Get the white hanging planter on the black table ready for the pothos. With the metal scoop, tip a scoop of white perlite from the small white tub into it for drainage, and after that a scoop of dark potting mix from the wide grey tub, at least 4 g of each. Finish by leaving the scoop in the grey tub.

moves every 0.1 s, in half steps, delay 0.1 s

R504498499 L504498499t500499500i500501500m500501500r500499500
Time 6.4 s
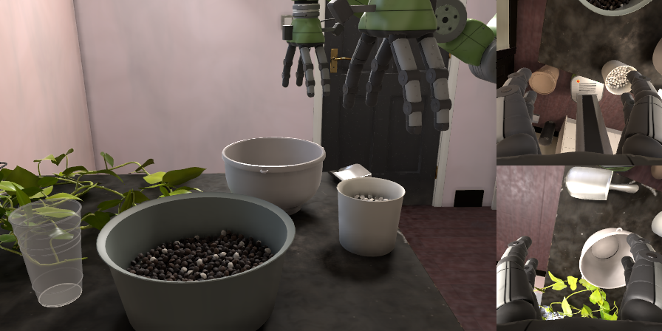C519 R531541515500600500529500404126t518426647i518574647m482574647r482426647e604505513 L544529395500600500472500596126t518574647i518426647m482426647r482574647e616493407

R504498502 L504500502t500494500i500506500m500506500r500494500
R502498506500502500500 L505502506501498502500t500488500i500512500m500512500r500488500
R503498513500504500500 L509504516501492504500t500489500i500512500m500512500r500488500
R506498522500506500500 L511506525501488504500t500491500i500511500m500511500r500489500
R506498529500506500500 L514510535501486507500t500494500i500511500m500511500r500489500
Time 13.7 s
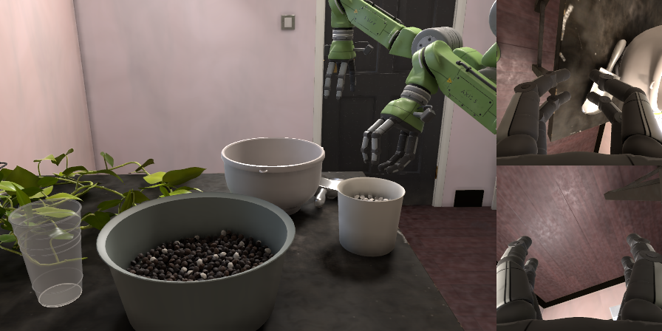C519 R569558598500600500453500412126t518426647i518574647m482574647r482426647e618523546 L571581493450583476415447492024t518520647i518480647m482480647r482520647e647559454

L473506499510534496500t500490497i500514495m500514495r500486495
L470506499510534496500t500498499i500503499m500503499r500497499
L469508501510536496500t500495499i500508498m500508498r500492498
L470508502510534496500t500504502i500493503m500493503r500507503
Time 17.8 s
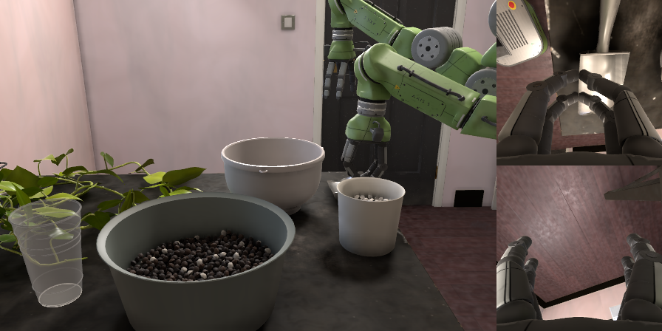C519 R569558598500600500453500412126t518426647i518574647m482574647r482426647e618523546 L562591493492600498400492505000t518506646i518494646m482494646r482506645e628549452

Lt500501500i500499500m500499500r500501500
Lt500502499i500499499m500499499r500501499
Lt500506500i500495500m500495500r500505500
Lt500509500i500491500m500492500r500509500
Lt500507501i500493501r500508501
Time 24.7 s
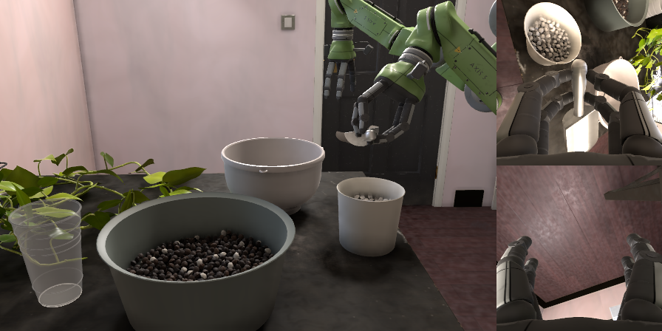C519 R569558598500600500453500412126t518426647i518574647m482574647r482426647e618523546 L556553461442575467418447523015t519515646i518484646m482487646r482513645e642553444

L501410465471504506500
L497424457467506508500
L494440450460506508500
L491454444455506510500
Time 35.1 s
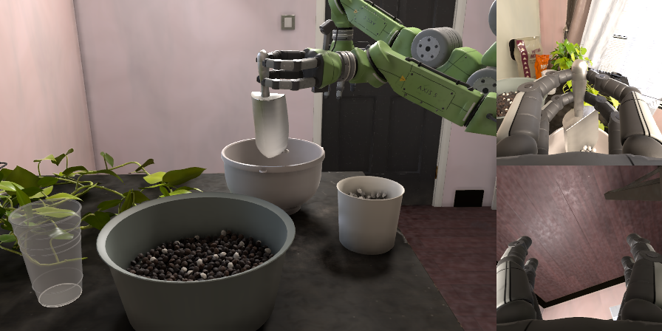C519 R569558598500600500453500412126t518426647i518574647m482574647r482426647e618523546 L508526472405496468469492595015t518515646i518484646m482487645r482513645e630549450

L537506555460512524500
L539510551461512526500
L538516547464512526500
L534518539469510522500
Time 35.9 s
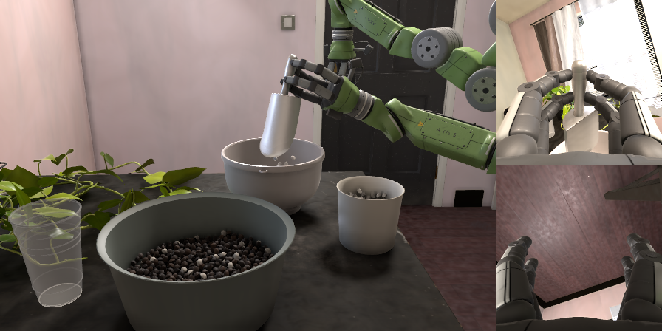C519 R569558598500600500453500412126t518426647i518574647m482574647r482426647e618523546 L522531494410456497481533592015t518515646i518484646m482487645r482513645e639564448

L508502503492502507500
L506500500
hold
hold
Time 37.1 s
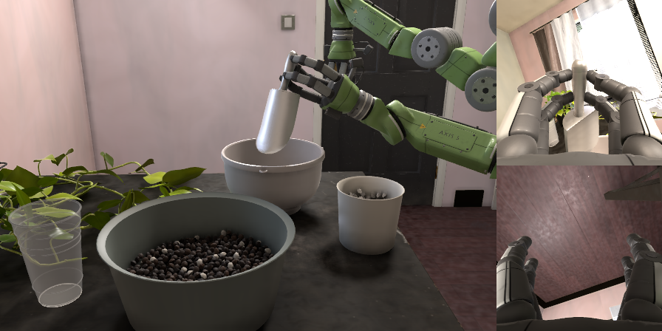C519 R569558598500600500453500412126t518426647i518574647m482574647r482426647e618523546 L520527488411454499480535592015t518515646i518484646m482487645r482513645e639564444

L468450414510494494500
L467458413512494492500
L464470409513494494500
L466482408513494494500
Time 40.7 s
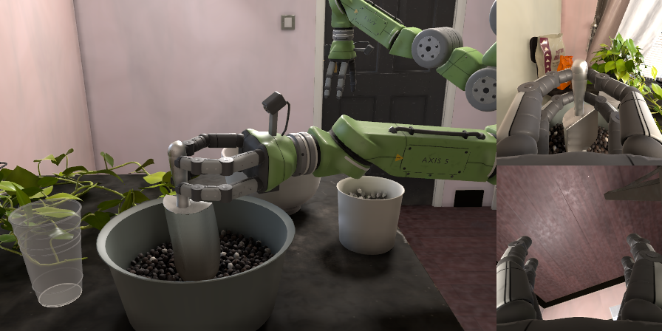C519 R569558598500600500453500412126t518426647i518574647m482574647r482426647e618523546 L477547387407501462462489592015t519516646i518485645m482487645r482513645e613545414

L497526487534500484500
L497524484535502483500e487458488
L497518481537500481500e484462485
L497516479535498483500
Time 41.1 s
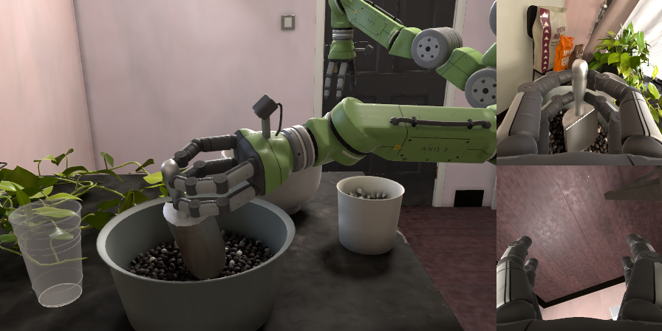C519 R569558598500600500453500412126t518426647i518574647m482574647r482426647e618523546 L476551384408519465460471587014t519516646i518485645m482487645r482513646e611536412

L503506476534490487500e482466489
L511498472529482488500e483480493
L516484473525478489500
L520470472520474493500
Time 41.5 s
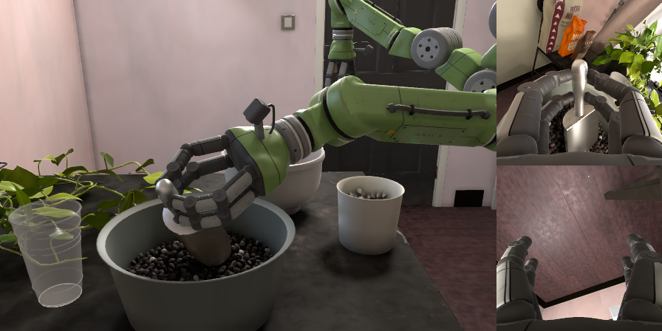C519 R569558598500600500453500412126t518426647i518574647m482574647r482426647e618523546 L476552378414535462450457575015t519516646i518485645m482487645r482513645e608531409

L523460472514472498500
L525460471511472498500
L522470468519476497500
L521486463527480498500
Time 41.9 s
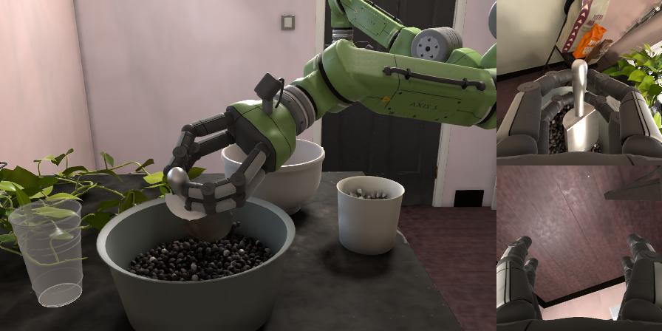C519 R569558598500600500453500412126t518426647i518574647m482574647r482426647e618523546 L480545372424542450435451558015t519516646i518485645m482487645r482513645e606525410

L521496460531482499500
L520500462533482498500
L524500466531482499500
L527498474531482502500
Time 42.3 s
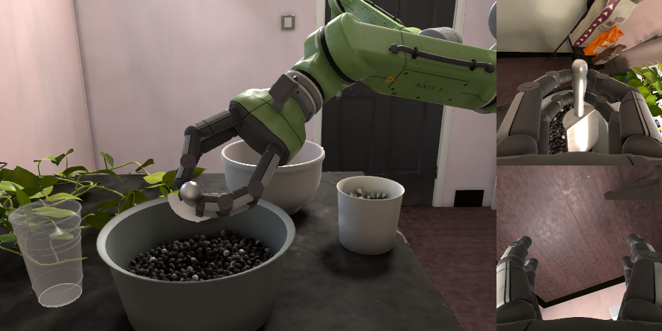C519 R569558598500600500453500412126t518426647i518574647m482574647r482426647e618523546 L484545363432554451428441535015t519516646i518485645m482487645r482513645e604519406

L530500477532482504500
L530496479530482504500
L525500486523486502500
L518500493515492503500
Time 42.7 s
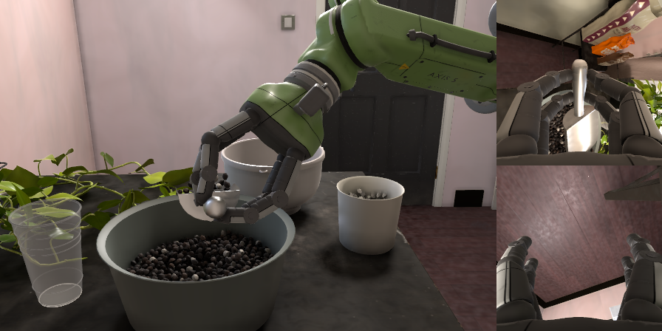C519 R569558598500600500453500412126t518426647i518574647m482574647r482426647e618523546 L490545359436563455426434512015t519516646i518485645m482487645r482513645e605517402

L510500496508496501500
hold
hold
hold
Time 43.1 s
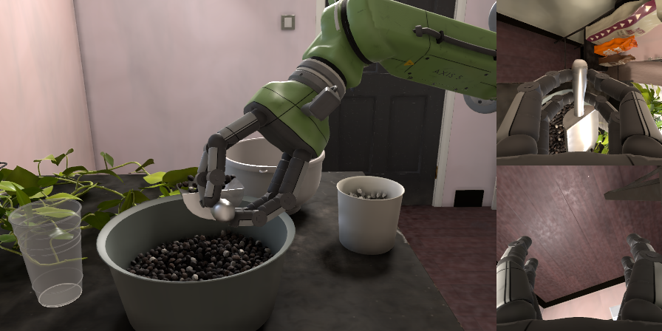C519 R569558598500600500453500412126t518426647i518574647m482574647r482426647e618523546 L491546358438565457426433506015t519516646i518485645m482487645r482513645e606516401

hold
hold
hold
hold
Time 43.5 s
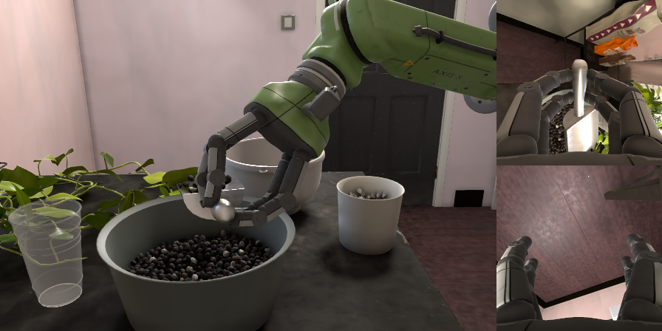C519 R569558598500600500453500412126t518426647i518574647m482574647r482426647e618523546 L491546358438565457426433506015t519516646i518485645m482487645r482513645e606516401

L504498499501500502500
hold
L505498503
L507496508e498508504
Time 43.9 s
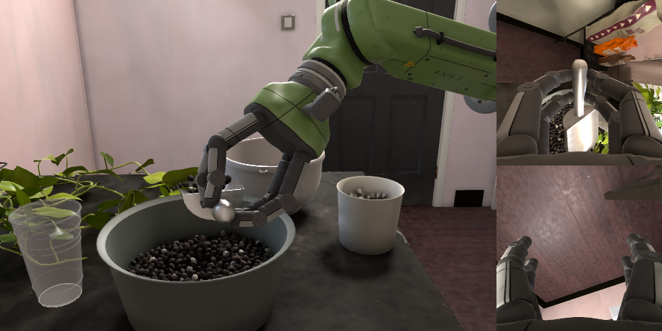C519 R569558598500600500453500412126t518426647i518574647m482574647r482426647e618523546 L491546358437565457426433506015t519516646i518485645m482487645r482513645e606517401

L507496518500502500500
L509496529501506502500
L513496539501506502500i500537477r500465479
L514496546500506500500
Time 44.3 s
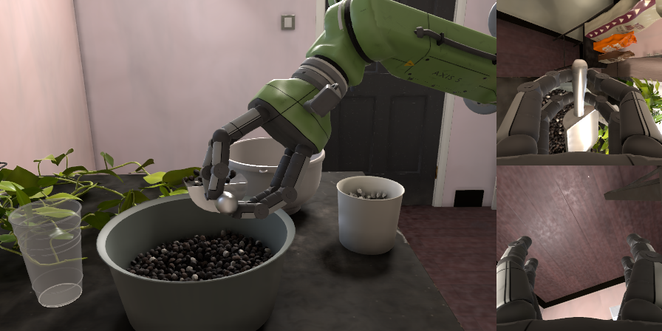C519 R569558598500600500453500412126t518426647i518574647m482574647r482426647e618523546 L492546364436565459427432508015t519516646i518485645m482487645r482513645e607519403

L514496559500508500500
L515496566501510502500
L516496571503510500500
L516494571503510500500
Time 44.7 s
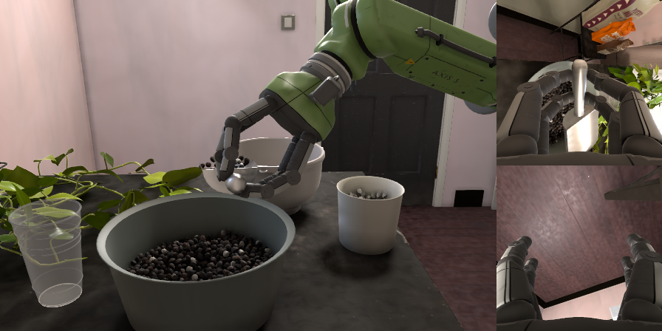C519 R569558598500600500453500412126t518426647i518574647m482574647r482426647e618523546 L495545378433564463428432513015t519516646i518485645m482487645r482513645e611524408

L516496573501510502500
L516496573501510502500
L516494573501510502500
L517494575500510500500
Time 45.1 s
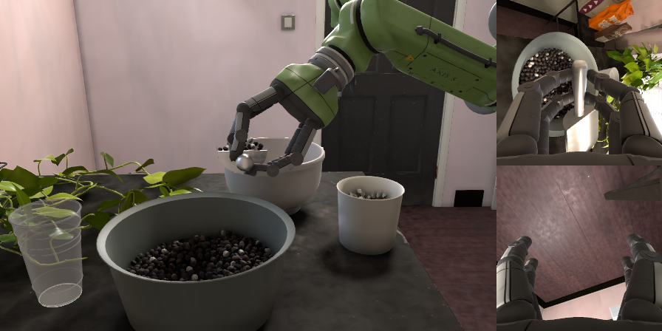C519 R569558598500600500453500412126t518426647i518574647m482574647r482426647e618523546 L498544394430564468429431518015t519516646i518485645m482487645r482513645e615527415

L517496575502510499500
L516496573503510500500
L516496573501510502500
L517498575501510502500
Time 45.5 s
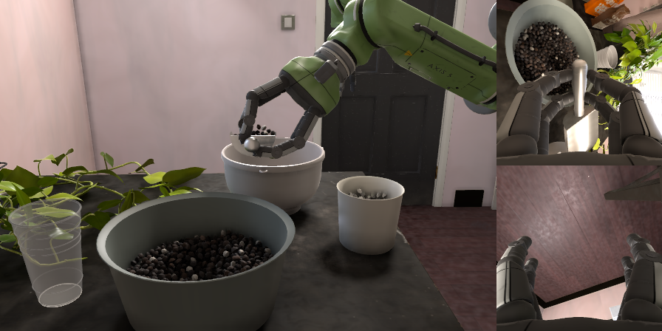C519 R569558598500600500453500412126t518426647i518574647m482574647r482426647e618523546 L501544411428564474431431523015t519516646i518485645m482487645r482513645e618529421

L516500573501510502500
L514498575500510500500
L512498569496510501500
L510492560490510504500
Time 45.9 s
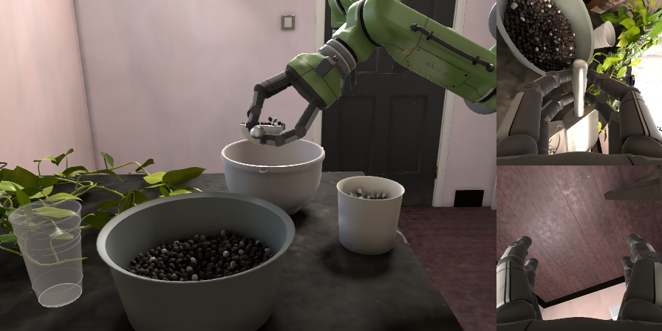C519 R569558598500600500453500412126t518426647i518574647m482574647r482426647e618523546 L503544428426563479433431529015t519516646i518485645m482487645r482513645e621531427

L507488554483510504500
L505482549477510504500
L503478543471510506500
L501472538463510509500
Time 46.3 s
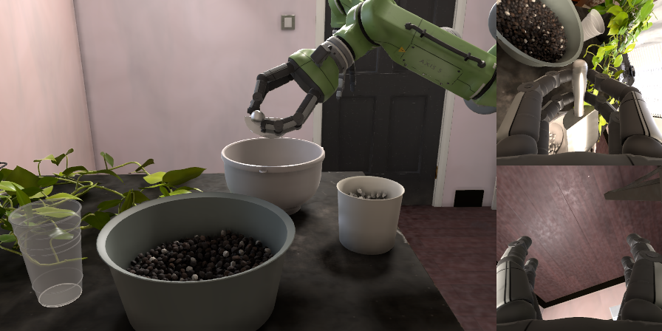C519 R569558598500600500453500412126t518426647i518574647m482574647r482426647e618523546 L504541440422557475438435544015t519516646i518485645m482487645r482513645e622532433

L503468540457508508500
L504466541454506511500
L508468543452506512500
L512470548452504512500
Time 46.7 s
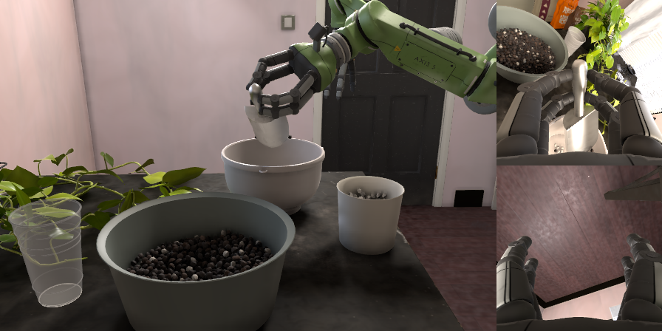C519 R569558598500600500453500412126t518426647i518574647m482574647r482426647e618523546 L504534449416541463446450567015t519516646i518485645m482487645r482513645e623531441

L516474552452502512500
L517476557454502514500
L520480560452502515500
L521486561452504515500
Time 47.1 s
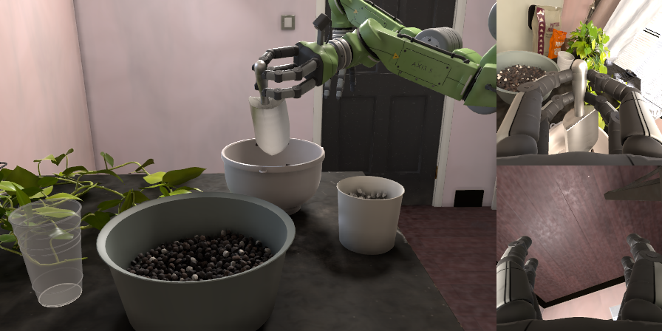C519 R569558598500600500453500412126t518426647i518574647m482574647r482426647e618523546 L506528461413517454451473583015t519516646i518485645m482487645r482513645e625533449

L522490563453506516500
L524494564455506518500
L527500564455508518500
L528504563455512518500
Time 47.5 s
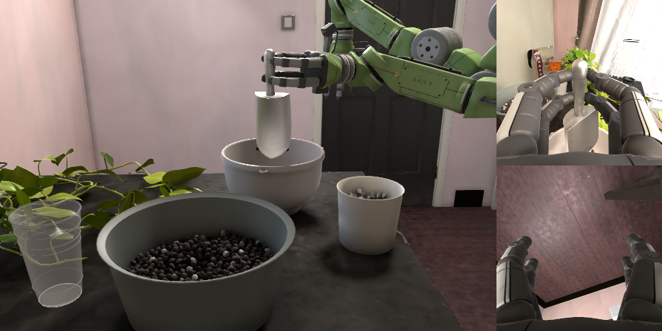C519 R569558598500600500453500412126t518426647i518574647m482574647r482426647e618523546 L511526476410490457457499590015t519516646i518485645m482487645r482513645e628538455

L528512560455512518500
L528516557456512517500
L526516549463512516500
L523518539468510515500
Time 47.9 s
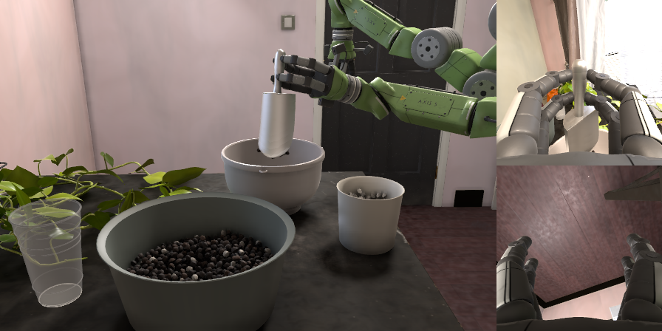C519 R569558598500600500453500412126t518426647i518574647m482574647r482426647e618523546 L516528490410467472463524590015t519516646i518485645m482487645r482513645e631545457

L519516528472508511500
L515512521480506507500
L510508512487504506500t499475487i501537478m501536476r501465478
L508504506493502504500
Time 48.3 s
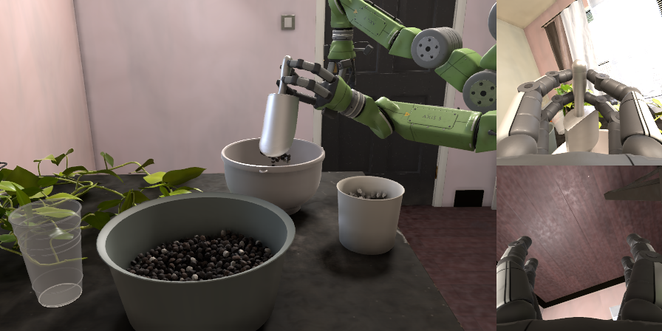C519 R569558598500600500453500412126t518426647i518574647m482574647r482426647e618523546 L520532497411456484466538586015t519516646i518485645m482487645r482513645e634550456

hold
L504498499498500501500
hold
hold
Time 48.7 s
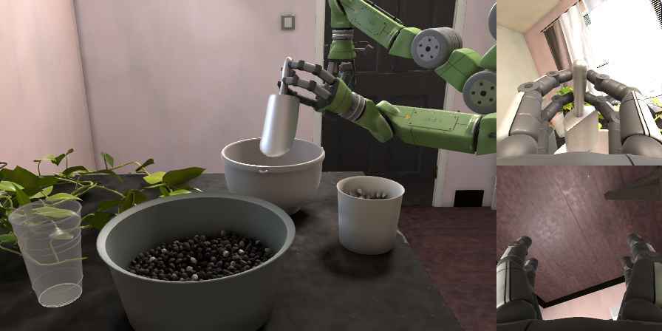C519 R569558598500600500453500412126t518426647i518574647m482574647r482426647e618523546 L520532498412455486466540585015t518516646i518485645m482487645r482513645e634551456

hold
hold
hold
L498490486503498500500
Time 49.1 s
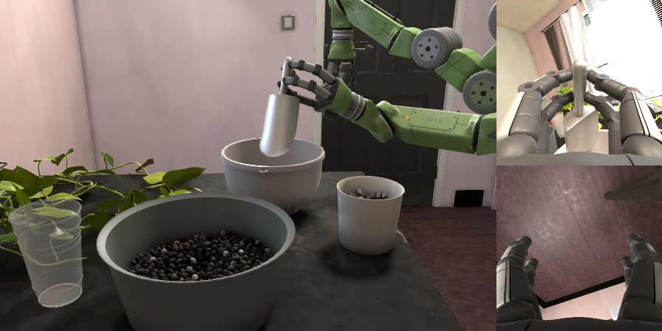C519 R569558598500600500453500412126t518426647i518574647m482574647r482426647e618523546 L520532498412455486466540585015t518516646i518485645m482487645r482513645e634551456

L494480471509498498500
L484464451516496497500
L475452432522494494500
L471446417526492493500
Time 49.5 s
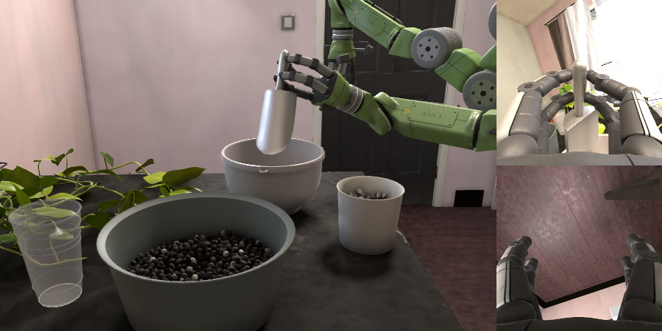C519 R569558598500600500453500412126t518426647i518574647m482574647r482426647e618523546 L517527490412458480465533588015t518516646i518485645m482487645r482513645e633550454

L470444410528492492500
L468450408528492492500
L469458406529492494500
L469470403529492494500
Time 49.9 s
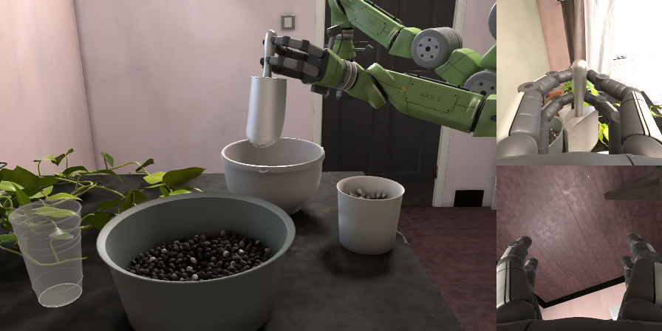C519 R569558598500600500453500412126t518426647i518574647m482574647r482426647e618523546 L509517470411469467461516591015t518516646i518485645m482487645r482513645e630545449

L467482401530492492500
L468492398530490492500
L468496396530490492500
L469500394532492491500
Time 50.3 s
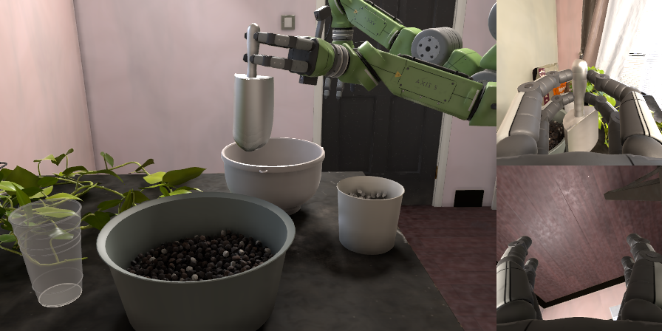C519 R569558598500600500453500412126t518426647i518574647m482574647r482426647e618523546 L501514448412483455455498589015t518516646i518485645m482487645r482513645e626539443

L471502396532492491500
L471506396530492492500
L472508397530492492500
L473512396530490492500
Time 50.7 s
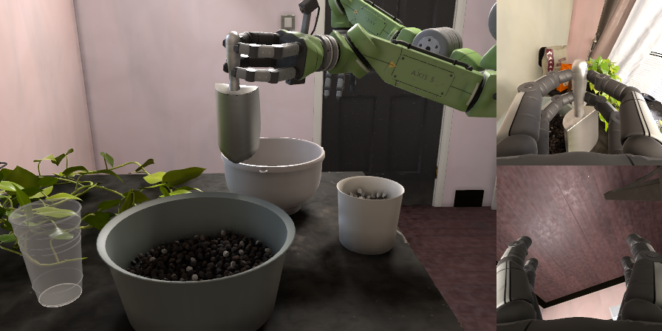C519 R569558598500600500453500412126t518426647i518574647m482574647r482426647e618523546 L493516424415500448449480584015t518516646i518485645m482487645r482513645e620534436

L475516398530490492500
L475522398532492491500
L476526399530492492500
L476534402530492492500
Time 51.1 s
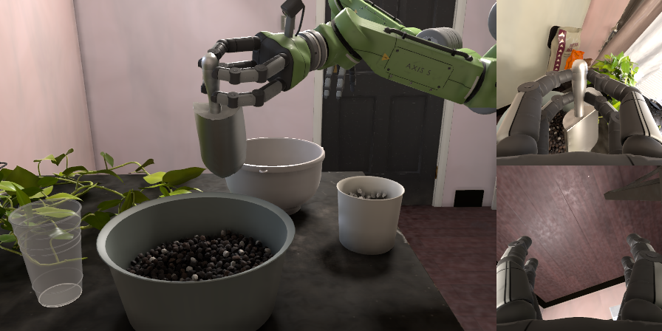C519 R569558598500600500453500412126t518426647i518574647m482574647r482426647e618523546 L486521402419518444442465573015t518516646i518485645m482487645r482513645e613527427

L479542405530492492500
L482546409530494492500
L483554417530494492500
L489566435530496495500
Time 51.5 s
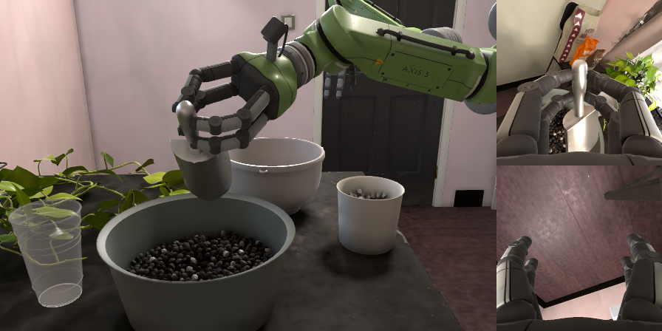C519 R569558598500600500453500412126t518426647i518574647m482574647r482426647e618523546 L481532381424535446435453560015t518516646i518485645m482487645r482513645e607520417

L496580456530498498500
L502590472528500499500
L503588482527502501500
L504578486524502500500
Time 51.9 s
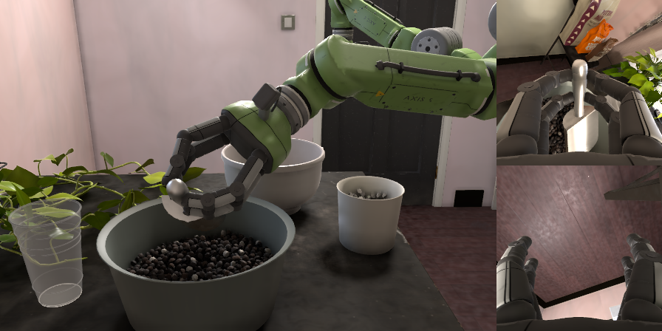C519 R569558598500600500453500412126t518426647i518574647m482574647r482426647e618523546 L479551373425548454433443548015t518516646i518485645m482487645r482513645e603521410

L505556488518500500500
L505536490511500501500
L505520493506500500500
L504508499
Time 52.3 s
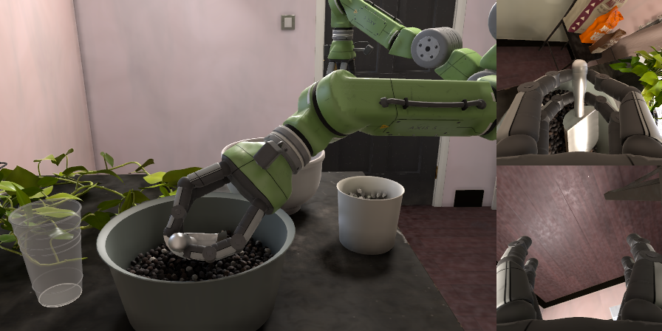C519 R569558598500600500453500412126t518426647i518574647m482574647r482426647e618523546 L479563370425553460434437541015t518516646i518485645m482487645r482513645e603525406

L504500502502502499500
hold
hold
hold
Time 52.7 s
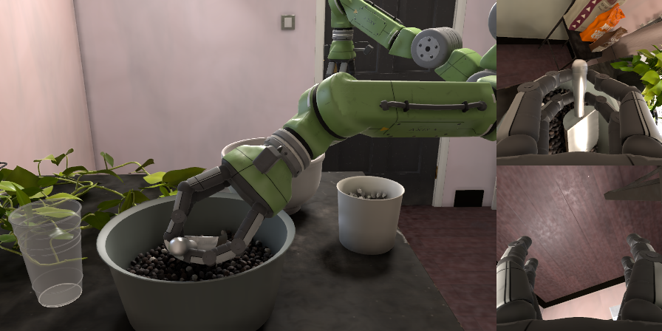C519 R569558598500600500453500412126t518426647i518574647m482574647r482426647e618523546 L479563370425554461434437541015t518516646i518485645m482487645r482513645e603525406

hold
hold
L506498500t500474487m500536477
hold
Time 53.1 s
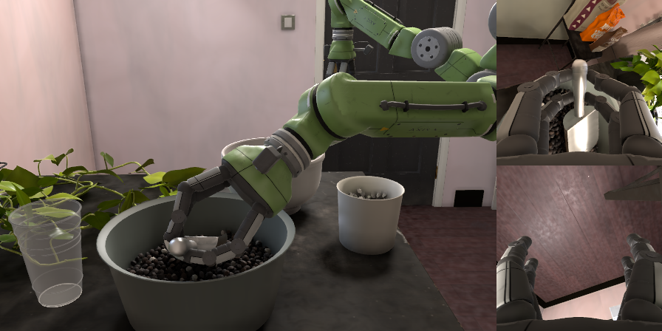C519 R569558598500600500453500412126t518426647i518574647m482574647r482426647e618523546 L479563370425554461434437541015t518516646i518485645m482487645r482513645e603525406

hold
hold
R503498500
hold
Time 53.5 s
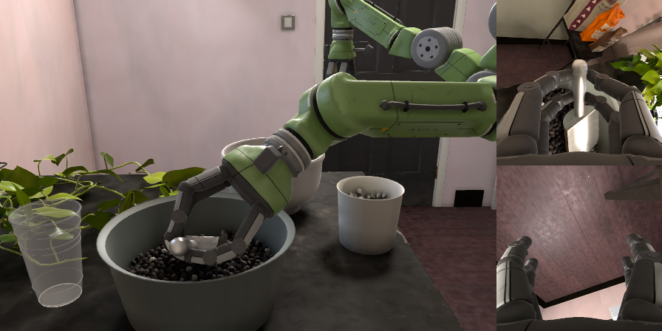C519 R569558598500600500453500412126t518426647i518574647m482574647r482426647e618523546 L479563371425554461434437541015t518516646i518485645m482487645r482513645e603525406

hold
hold
hold
hold
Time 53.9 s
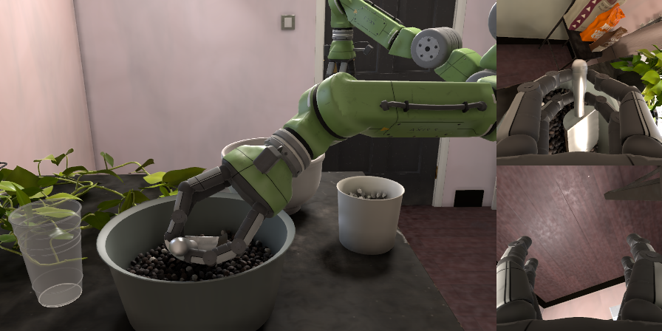C519 R569558599500600500453500412126t518426647i518574647m482574647r482426647e618523546 L479563371425554461434437541015t518516646i518485645m482487645r482513645e603525406

hold
hold
hold
hold
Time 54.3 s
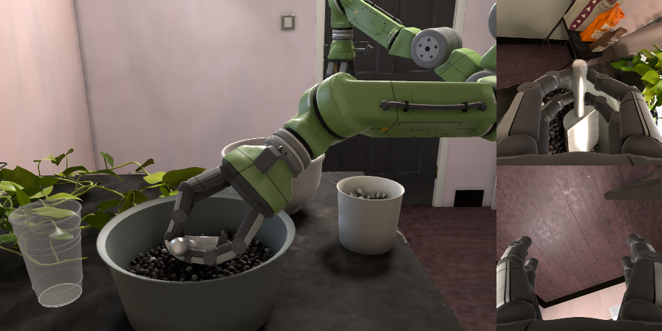C519 R569558599500600500453500412126t518426647i518574647m482574647r482426647e618523546 L479563371425554461433437541015t518516646i518485645m482487645r482513645e603525406

hold
hold
hold
hold
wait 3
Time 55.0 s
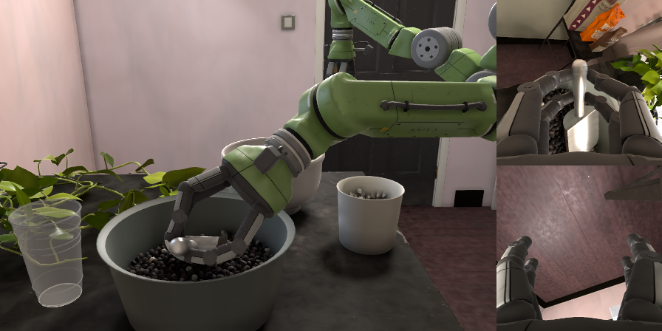C519 R569558599500600500453500412126t518426647i518574647m482574647r482426647e618523546 L479563371425554461434437541015t518516646i518485645m482487645r482513645e603525406

hold
hold
hold
hold
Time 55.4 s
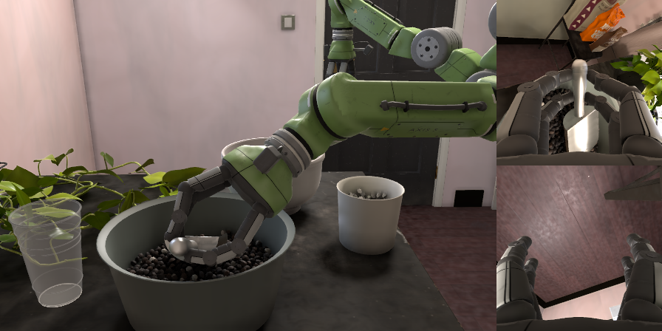C519 R569558599500600500453500412126t518426647i518574647m482574647r482426647e618523546 L479563371425554461433437541015t518516646i518485645m482487645r482513645e603525406

hold
hold
hold
hold
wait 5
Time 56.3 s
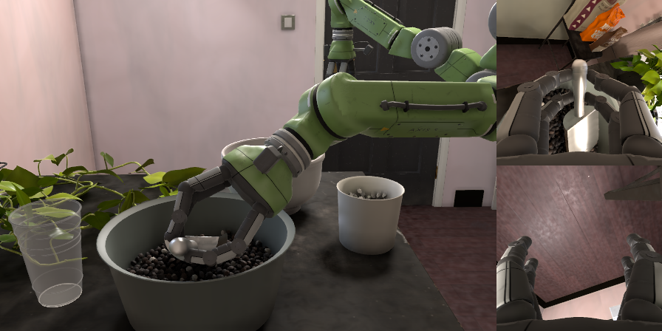C519 R569558599500600500453500412126t518426647i518574647m482574647r482426647e618523546 L479563371425554461433437541015t518516646i518485645m482487645r482513645e603525406

hold
hold
hold
hold
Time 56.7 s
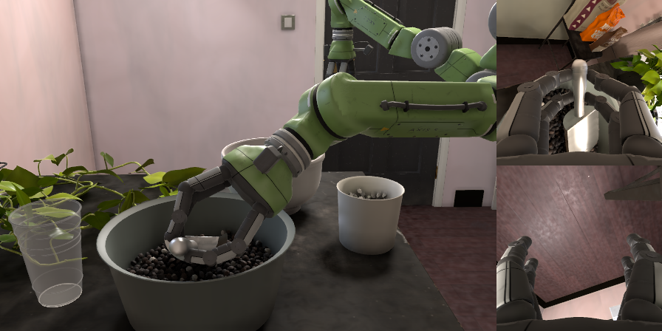C519 R569558599500600500453500412126t518426647i518574647m482574647r482426647e618523546 L479563371425554461434437541015t518516646i518485645m482487645r482513645e603525406

hold
hold
hold
hold
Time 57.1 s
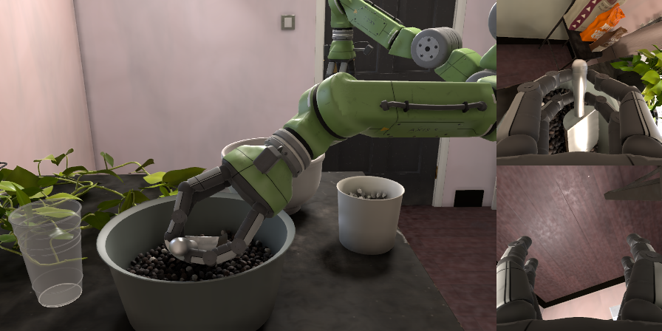C519 R569558599500600500453500412126t518426647i518574647m482574647r482426647e618523546 L479563371425554461434437541015t518516646i518485645m482487645r482513645e603525406

hold
hold
hold
Lt500476489i500533482m500533481r500468481
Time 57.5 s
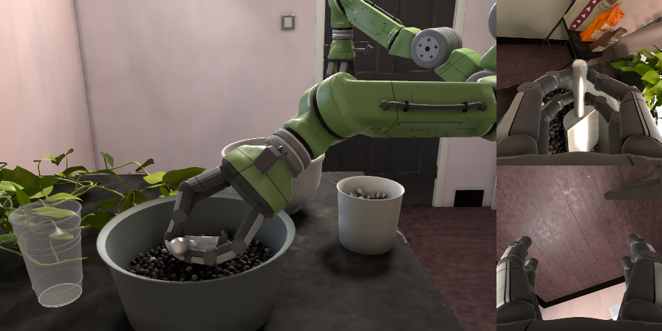C519 R569558599500600500453500412126t518426647i518574647m482574647r482426647e618523546 L479563371425554461433437541015t518516646i518485645m482487645r482513645e603525406

Lt500489495i500516493m500516493r500484493
Lt500501500i500501500m500501500r500500501
Lt500501500i500499500m500499500r500501500
Lt500501500i500499500m500499500r500501500
